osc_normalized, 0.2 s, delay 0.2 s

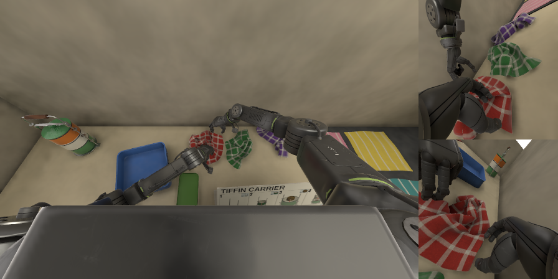R 560 -47 861, 0 0 -100, 24 97 0, 40, tips 12 13 104, 20 66 105, 5 66 105, -8 34 55, -18 32 50. L 399 5 861, 0 0 -100, -87 50 0, 40, tips 12 -13 105, 19 -66 106, 5 -66 105, -8 -34 56, -18 -33 50. Base. Head 0 60. Camera 121 0 1530, 50 0 -87, 0 -100 0

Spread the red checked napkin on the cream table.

[0.000, 0.000, 0.000, 0.000, 0.000, 0.000, 0.00, 0.000, 0.000, 0.000, 0.000, 0.000, 0.000, 0.000, 0.000, 0.000, 0.000, 0.000, 0.000, 0.000, 0.000, 0.000, 0.008, 0.007, -0.061, 0.000, 0.000, 0.000, 0.00, 0.000, 0.000, 0.000, 0.000, 0.000, 0.000, 0.000, 0.000, 0.000, 0.000, 0.000, 0.000, 0.000, 0.000, 0.000, 0.000, 0.000, 0.000, 0.000, 0.000]
